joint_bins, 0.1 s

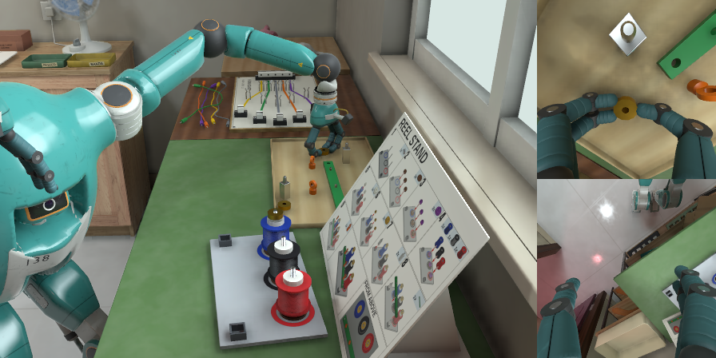R joints 163 85 -83 111 132 -111 -23, 379 -223 280, 0 0 -100, 0 100 0, 126, tips 0 -75 146, 12 74 147, -12 74 147. L joints 96 118 -84 80 -67 75 -120, 397 657 5, 1 0 -100, -21 -98 0, 22, tips 0 20 128, 12 -19 129, -12 -19 130. Torso joints 293. Base. Camera 1009 -551 628, -49 74 -46, 84 54 -2

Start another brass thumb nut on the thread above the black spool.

128 128 128 128 128 128 128 255 128 128 128 128 128 128 128 128 128 128 128 128 128 128 129 128 14 128 128 128 128 128 128 128 128 128 128 128 128 128
